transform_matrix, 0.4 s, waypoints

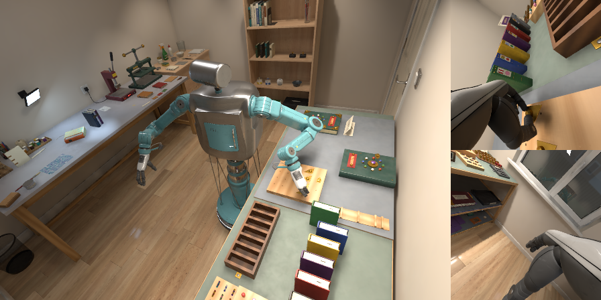R 465 -326 128, 0 0 -100, 100 0 0, 96, tips 15 -12 123, 21 106 124, 4 106 125. L 309 501 58, -15 31 -94, -86 -51 -3, 3, tips 17 -33 107, 18 -58 108, 7 -43 68. Base. Camera 1102 554 1014, -67 -38 -63, -37 92 -15
right matrix: -0.001 1.000 0.000 0.465 1.000 0.001 0.000 -0.326 0.000 0.000 -1.000 0.128; gripper: 0.096; thumb: 0.015 -0.012 0.123; index: 0.021 0.106 0.124; middle: 0.004 0.106 0.125
left matrix: 0.490 -0.858 -0.150 0.309 -0.801 -0.512 0.311 0.501 -0.344 -0.032 -0.938 0.058; gripper: 0.003; thumb: 0.017 -0.033 0.107; index: 0.018 -0.058 0.108; middle: 0.007 -0.043 0.068
base: 0.000 0.000 0.000

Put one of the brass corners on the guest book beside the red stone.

right matrix: -0.001 1.000 0.000 0.464 1.000 0.001 0.000 -0.326 0.000 0.000 -1.000 0.129
left matrix: 0.491 -0.858 -0.153 0.273 -0.800 -0.513 0.312 0.573 -0.346 -0.031 -0.938 0.087; gripper: 0.000; thumb: 0.017 -0.033 0.106; index: 0.019 -0.056 0.106
